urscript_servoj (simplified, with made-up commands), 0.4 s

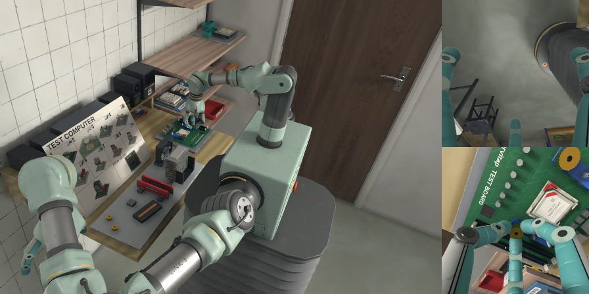R joints 85 67 -104 76 -112 85 165, 474 -536 49, 0 0 -100, 100 -2 0, 15, tips 0 -14 146, 14 8 146, -13 8 146. L joints 137 81 -112 119 -124 138 -85, 329 427 308, -1 0 -100, 30 -95 0, 142, tips 0 82 147, 71 -41 147, -71 -41 147. Torso joints 373. Base. Camera -89 765 1011, 24 -76 -60, -92 -38 12
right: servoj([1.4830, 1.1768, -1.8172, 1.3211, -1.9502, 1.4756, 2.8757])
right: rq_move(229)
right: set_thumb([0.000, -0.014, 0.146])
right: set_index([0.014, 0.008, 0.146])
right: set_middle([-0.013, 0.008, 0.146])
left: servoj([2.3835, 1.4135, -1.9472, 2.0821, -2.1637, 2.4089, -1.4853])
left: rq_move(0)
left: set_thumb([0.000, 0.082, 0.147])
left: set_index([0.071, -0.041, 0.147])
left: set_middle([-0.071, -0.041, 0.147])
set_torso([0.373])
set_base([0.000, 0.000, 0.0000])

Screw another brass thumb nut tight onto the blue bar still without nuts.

right: servoj([1.5156, 1.1755, -1.8591, 1.3263, -1.9321, 1.4652, 2.0625])
right: rq_move(223)
right: set_thumb([0.000, -0.016, 0.146])
right: set_index([0.015, 0.009, 0.146])
right: set_middle([-0.013, 0.009, 0.146])
set_base([0.000, 0.000, 0.0003])
